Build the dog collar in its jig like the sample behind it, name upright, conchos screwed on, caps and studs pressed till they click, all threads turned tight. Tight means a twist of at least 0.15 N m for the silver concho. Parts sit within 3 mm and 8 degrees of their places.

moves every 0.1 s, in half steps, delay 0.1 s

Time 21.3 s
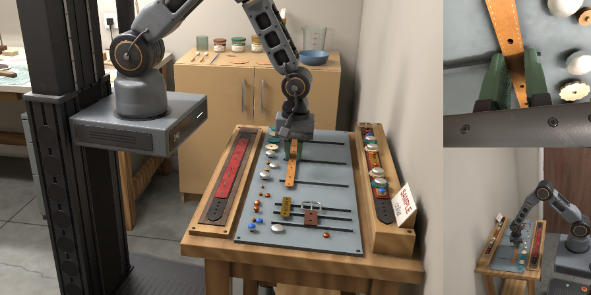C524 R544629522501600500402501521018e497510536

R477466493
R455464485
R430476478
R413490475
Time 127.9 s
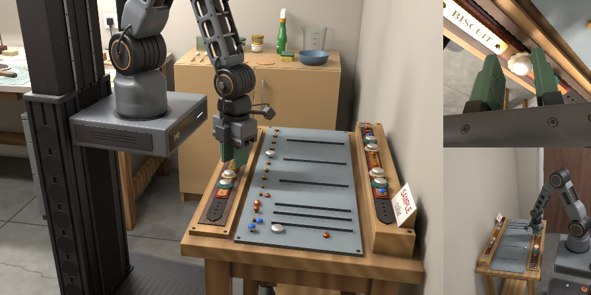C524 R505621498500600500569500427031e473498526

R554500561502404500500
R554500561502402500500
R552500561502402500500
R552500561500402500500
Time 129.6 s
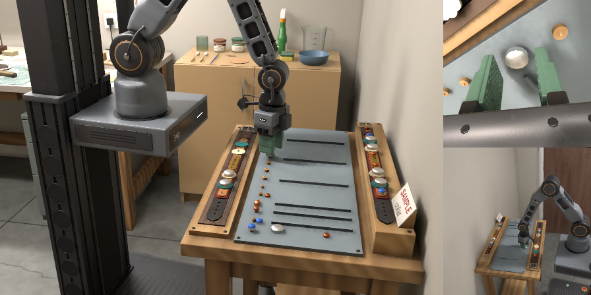C524 R530626526500600500556500583036e489503539

R500510500
R500506498
hold
R500500500
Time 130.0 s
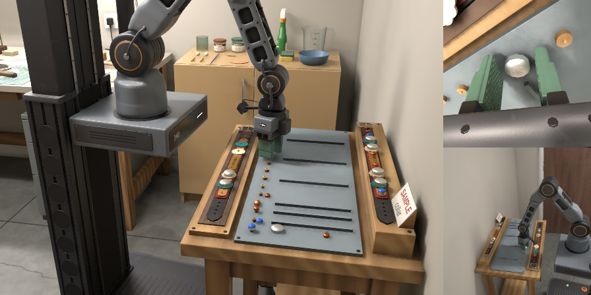C524 R530629526500600500556500583036e491504538

R500500500500500500477
hold
R500500500
hold
hold
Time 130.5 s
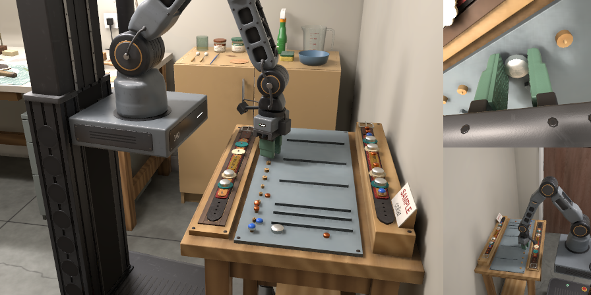C524 R530629526500600500556500583023e491505538

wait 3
R500490500
R496478501500496500500
R474466500500478500500
R448464502498456500500
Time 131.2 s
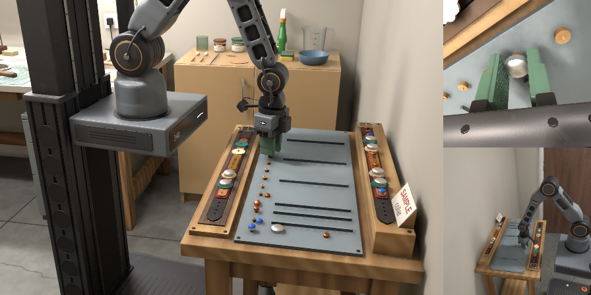C524 R530626526500600500555499583023e489503538

R426476503498438500500
R418494505500428500500
R434510502500434502500
R456516501500446502500
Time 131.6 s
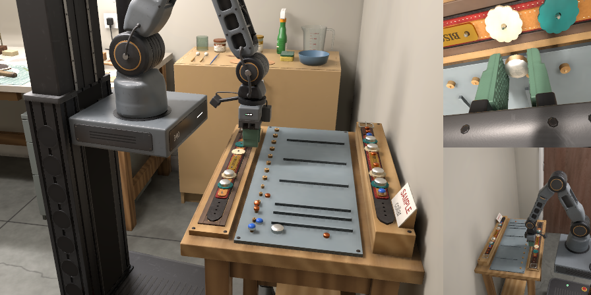C524 R515622527501600500516500599023e478496540

R478512501500468500500
R492504501500490500500
R500500500
hold
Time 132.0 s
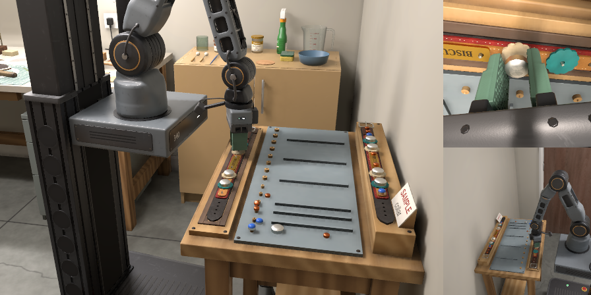C524 R509624527500600500490500599023e478496539

hold
hold
R500502500
R500504500
R500506500
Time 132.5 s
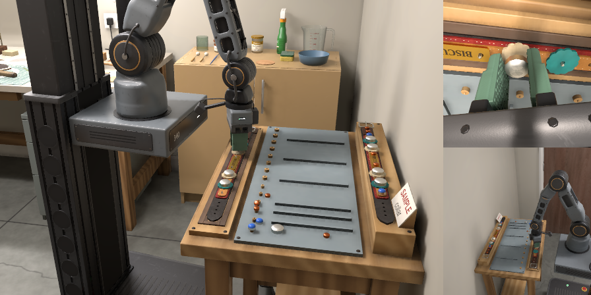C524 R509624527500600500490500600023e478496539

hold
R500504500
R500506500
hold
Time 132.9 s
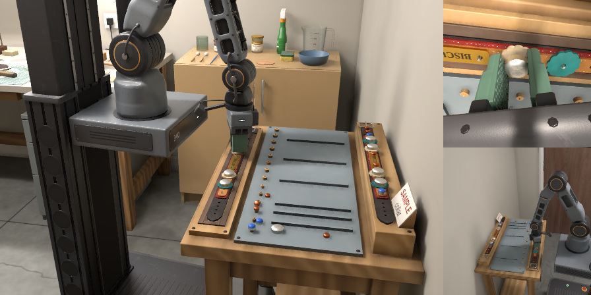C524 R509625527500600500490500600023e479497539

hold
hold
R500502500500546500500
R500502500500594500500
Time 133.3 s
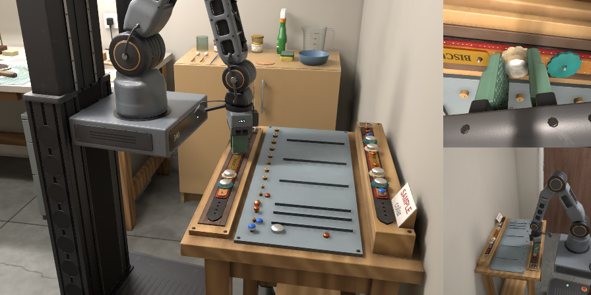C524 R509626527500600500494500600023e479497538

R500502500500612500500
R500502500500612500500
R500502500500612500500
R500502500500614500500
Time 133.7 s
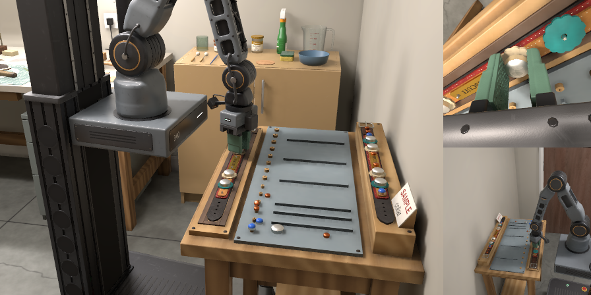C524 R509626527500600500569500572023e479497538

R500502500500614500500
R500502500500612500500
R500502500500612500500
R500502500500614500500
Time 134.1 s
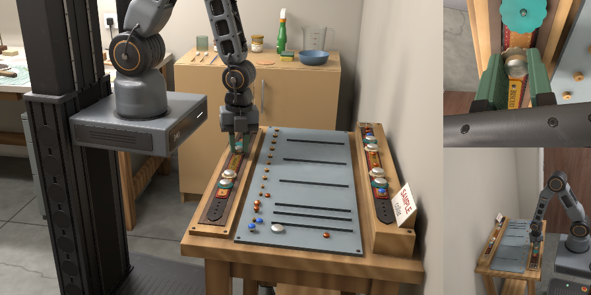C524 R509626527500600500600500496023e479497538

R500502500500612500500
R500502500500612500500
R500502500500614500500
R500502500500612500500
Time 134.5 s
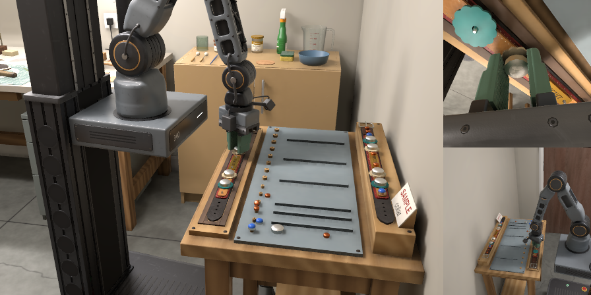C524 R509626527500600500564500423023e479497538

R502502500500612500500
R502502500500604500510
R502502500500566500507
R500502500500526500500
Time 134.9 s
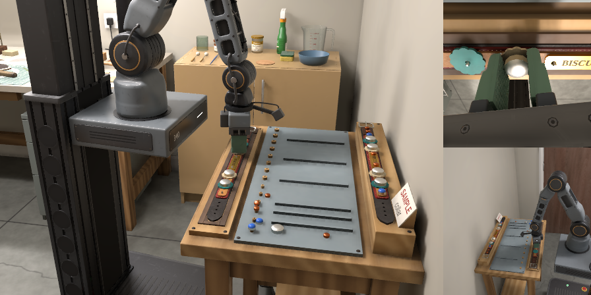C524 R509626527500600500492500400023e480497538

hold
R500500500500492500500
R500500500500452500500
R500500500500410500500
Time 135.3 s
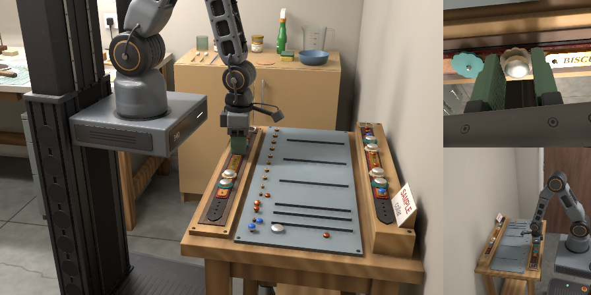C524 R509626527500600500494500400030e480497538

R500498500500392500500
R500498500500390500500
R500500500500388500500
R500500498500388500500
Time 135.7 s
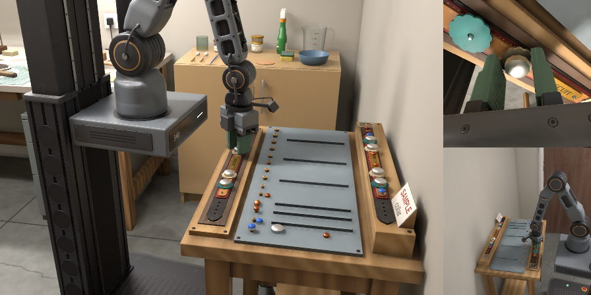C524 R509626527500600500567500426030e480497538

R500500498500388500500
R500500500500388500500
R500500500500386500500
R500500500500386500500
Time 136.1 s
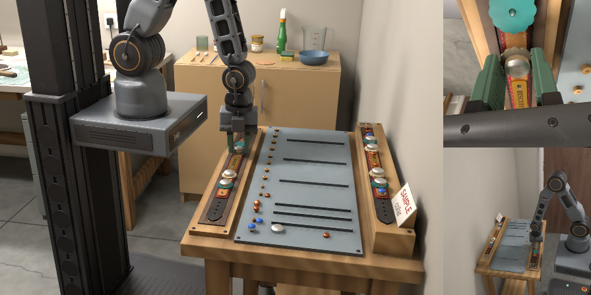C524 R509626527500600500600500501030e480497538

R500500500500388500500
R500500500500388500500
R500500500500390500500
R500500500500390500500
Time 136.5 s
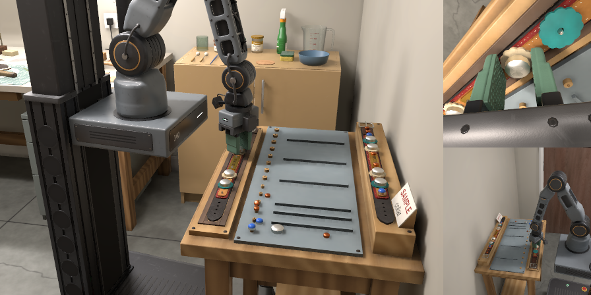C524 R509626527501600500573500569030e479497538

R500500500500388500500
R500500500498386500500
R500500500498388500500
R500498500500388500500
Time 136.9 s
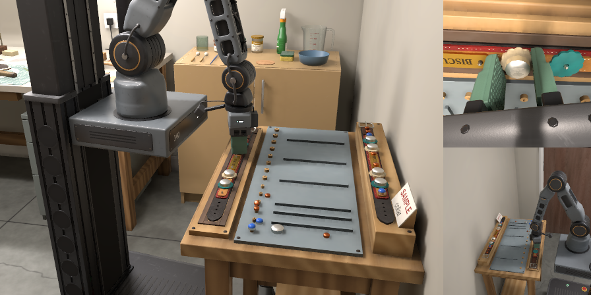C524 R509626527501600499486501599030e479497538

R500498500500388502500
R500500500500388500500
R500500500500386500500
R498500498500388500500
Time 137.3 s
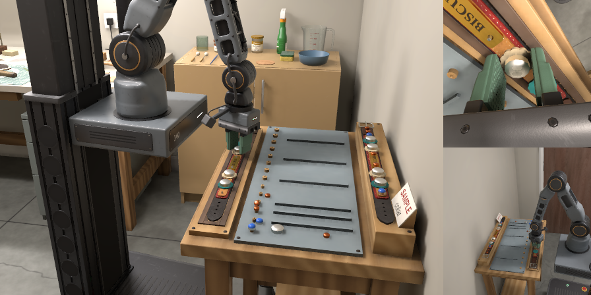C524 R509626527501600500417500556030e479497538

R500500500500388500500
R500500500500388500500
R500500500500388500500
R500500500500394500484
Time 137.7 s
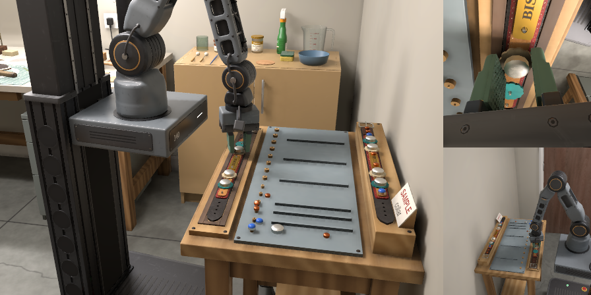C524 R509626527500600500403500475030e479497538

R500500500500434500500
hold
hold
R500500500500500500500
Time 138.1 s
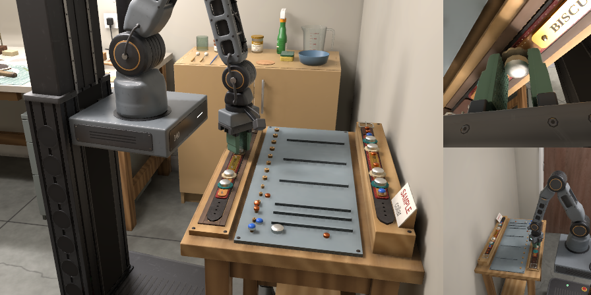C524 R509626527500600500421500439023e479497538

hold
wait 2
R500500500500548500500
R500500500500594500500
R500500500500610500500
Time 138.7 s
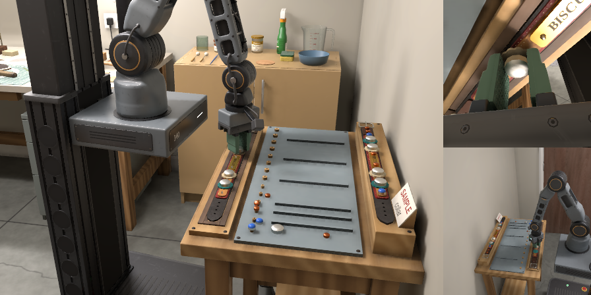C524 R509626527500600500413500451023e479497538

R500500500500612500500
R500500500500612500500
R500500500500612500500
R500500500500612500500
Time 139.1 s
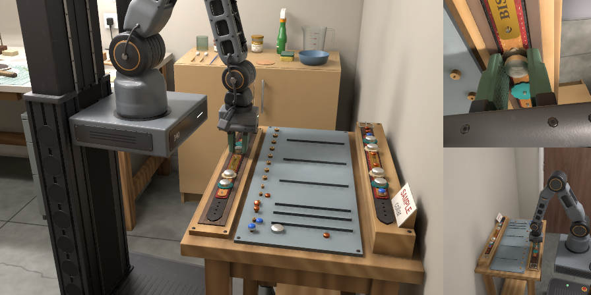C524 R509626527500600500405500532023e479497538

R500500500500612500500
R500500500500614500500
R500500500500612500500
R500500500500612500500
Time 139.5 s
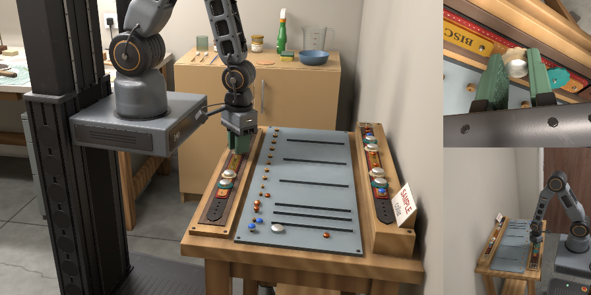C524 R509626527500600500451500587023e479497538

R500500500500612500500
R500500500500614500500
R500500500500612500500
R500500500500612500500
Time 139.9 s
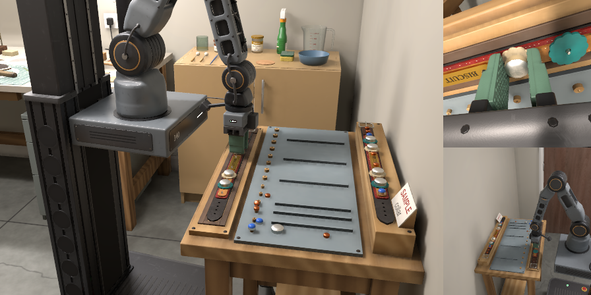C524 R509626527500600500533500594023e479497538

R500500500500612500500
R500500500500612500500
R500500500500612500500
R500500500500614500500
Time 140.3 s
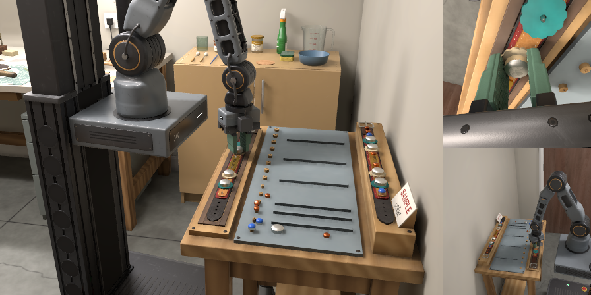C524 R509626527500600500596500528023e480497538

R500500500500614500500
R500500500500612500500
R500500500500610500500
R500500500500612500500
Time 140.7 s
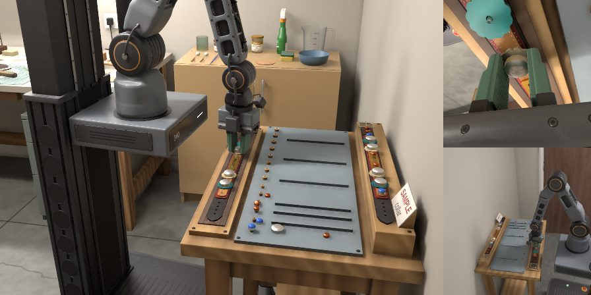C524 R509626527500600500584500446023e480497538

R500500500500614500500
R500500500500614500500
R500500500500604500510
R500500500500564500507
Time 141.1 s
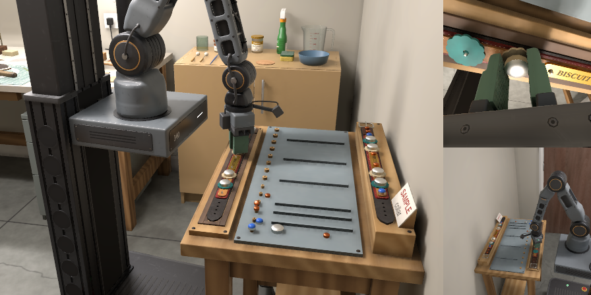C524 R509626527500600500515500401023e480497538

R500500500500524500500
hold
hold
hold
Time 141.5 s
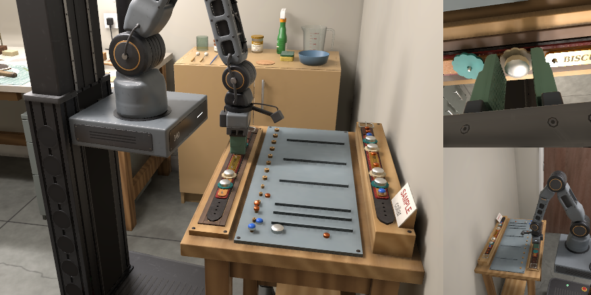C524 R509626527500600500486500401030e480497538

R500500500500492500500
R500500500500452500500
R500500500500410500500
R500500500500392500500
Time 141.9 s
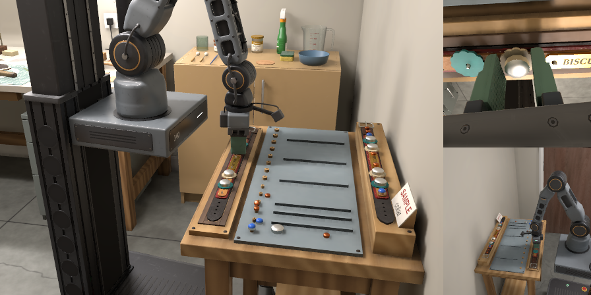C524 R509626527500600500501500400030e480497538

R500500500500388500500
R500500500500388500500
R500500500500388500500
R500500500500388500500
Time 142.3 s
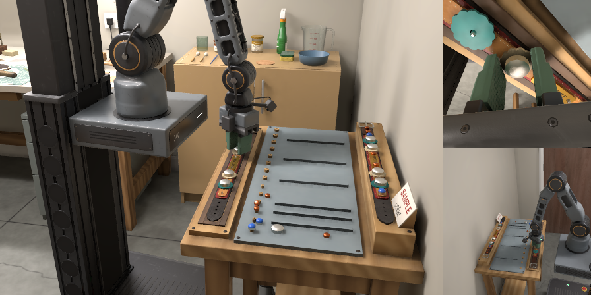C524 R509626527500600500574500433030e480497538

R500500500500388500500
R500500500500388500500
R500500498500388500500
R500500498500386500500
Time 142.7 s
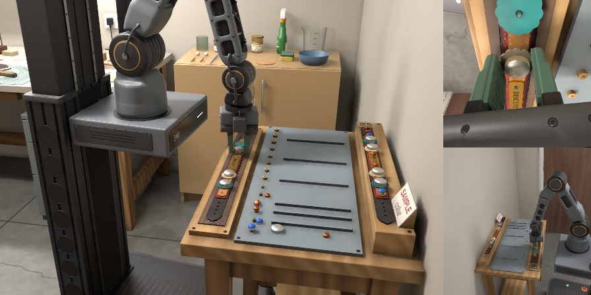C524 R509626527500600499599500511030e480497538

R500500500500386500500
R500500500500388500500
R500500500500388500500
R500500500500388500500
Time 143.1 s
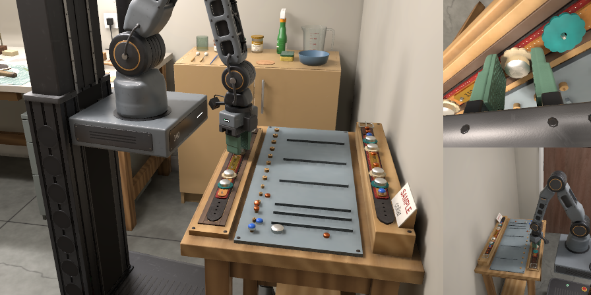C524 R509626527501600500557500582030e480497538

R500500500500390500500
R500500500500388500500
R500500500498388500500
R500500500498388500500
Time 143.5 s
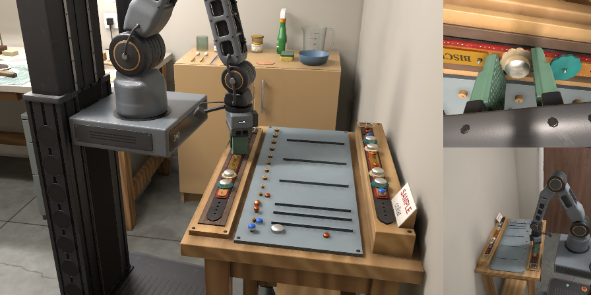C524 R509626527501600500477500597030e480497538

R500498500500388500500
R500498500500388500500
R500500500500388500500
R500500500500388500500
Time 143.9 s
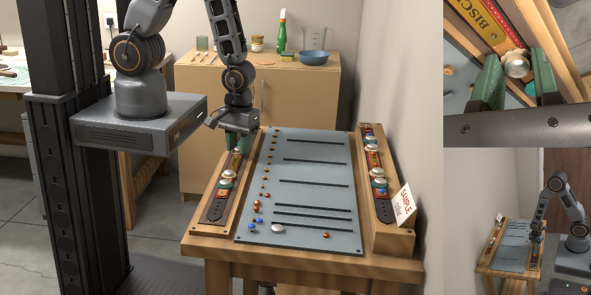C524 R509626527501600500412501547030e479497538

R500500500500388500500
R500500500498386500500
R500500500498396500484
R500500500500436500500
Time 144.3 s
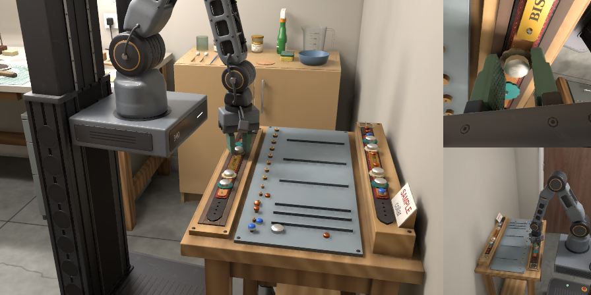C524 R509626527500600500406500465030e480497538

hold
R500500500500496500500
hold
hold
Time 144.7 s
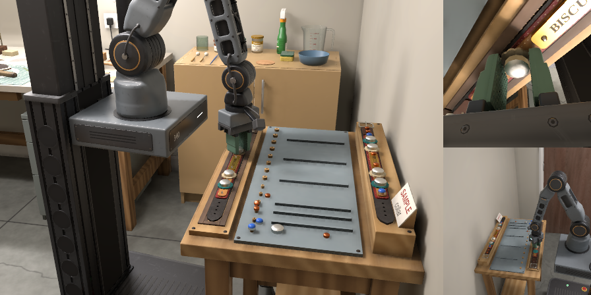C524 R509626527500600500420500439024e480497538

hold
hold
R500500500500548500500
R500500500500594500500
R500500500500612500500
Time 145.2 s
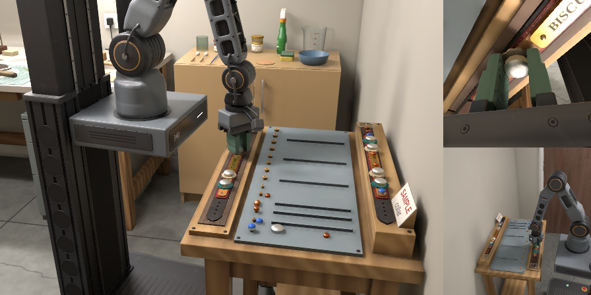C524 R509626527500600499413500451023e480497538

R500500500500612500500
R500500500500612500500
R500500500500610500500
R500500500500610500500
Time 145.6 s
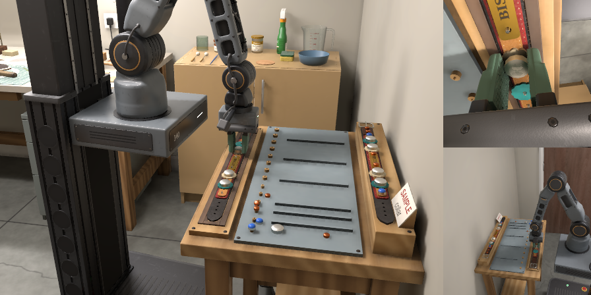C524 R509626527500600499405500533023e480497538

R500500500500612500500
R500500500500614498500
R500500500500612498500
R500500500500612500500
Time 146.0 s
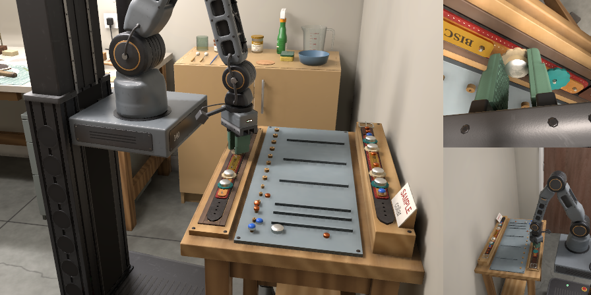C524 R509626527500600500461501592023e480497538

R500502500500612500500
R500500500500614500500
R500500500500612500500
R500500500500612500500
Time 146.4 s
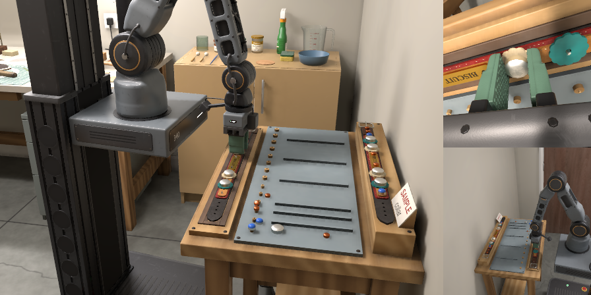C524 R509626527500600500543500590023e480497538

R500500500500612500500
R500500500500612500500
R500500500500612500500
R500502500500612500500
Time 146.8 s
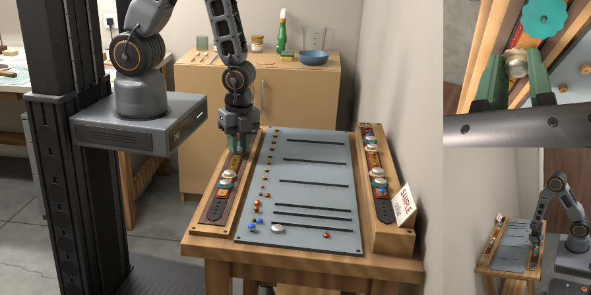C524 R509626527500600500596500528023e480497538

R500502500500612500500
R500502500500614500500
R500502500500612500500
R500502500500612500500
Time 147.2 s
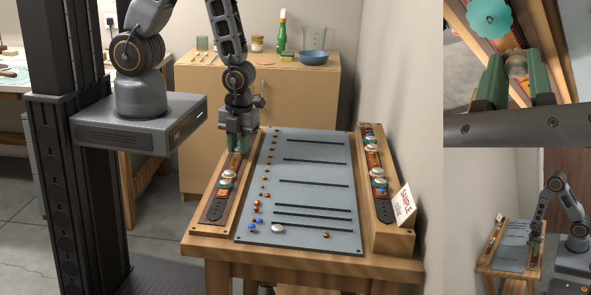C524 R509626527500600500585500447023e480497538

R500502500500612500500
R500502500500612500500
R500502500500606500510
R500502500500566500506
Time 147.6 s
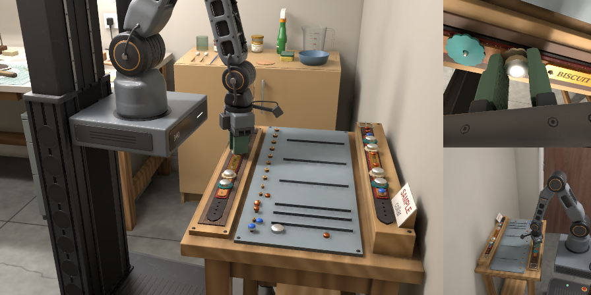C524 R509626527500600500517500401023e480497538

hold
hold
R500500500500492500500
R500498500500454500500
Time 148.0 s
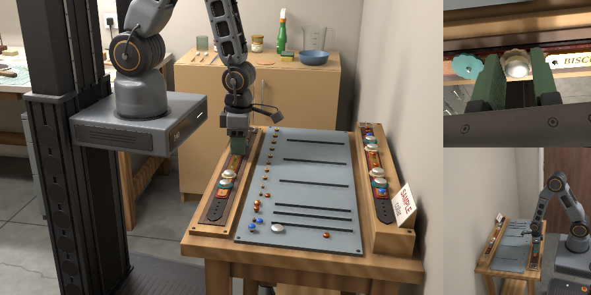C524 R509626527500600500488500401029e480498538

R500498500500410500500
R500500500500390500500
R500500500500388500500
R500500500500388500500
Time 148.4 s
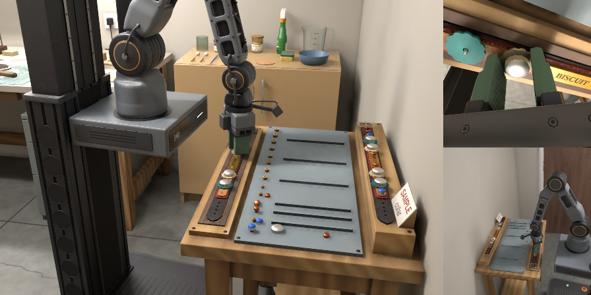C524 R509626527500600500542500409029e480497538

R500500500500388500500
R500500500500388500500
R500500500500388500500
R500500500500388500500
